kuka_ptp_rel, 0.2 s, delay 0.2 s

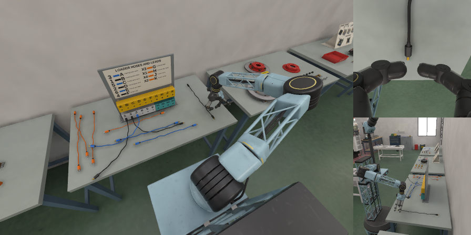R joints 80 73 68 101 -77 75 105, 567 -417 92, -15 -6 -99, 0 -100 6, 15, tips 0 -20 157, 30 125 157, 0 18 160, -30 125 157. Torso joints 620. Base. Camera 9 172 915, 57 -25 -78, -41 -91 0

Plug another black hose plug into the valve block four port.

PTP_REL {A1 -1.04, A2 2.19, A3 -2.05, A4 -0.42, A5 -2.24, A6 -1.07, A7 1.65}
GRIP(15.8)
